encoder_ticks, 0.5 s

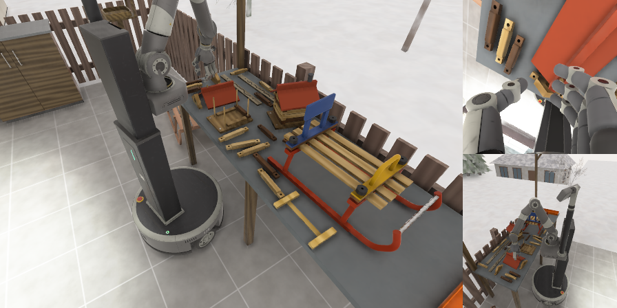R joints 4 24 22 129 0 32 80, 439 173 163, -4 21 -98, 19 -96 -22, 42, tips 0 -34 176, 30 32 178, 0 32 178, -30 32 178. Torso joints 791. Base. Camera -408 -986 867, 49 53 -69, 72 -69 -2
2094,2321,2303,3516,2045,2414,2961,42,0,-34,176,30,32,178,0,32,178,-30,32,178,791,0,0,2048

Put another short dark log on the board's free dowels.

1963,2378,2291,3533,2223,2217,3207,43,0,-34,176,30,32,178,0,32,178,-30,32,178,791,0,0,2048
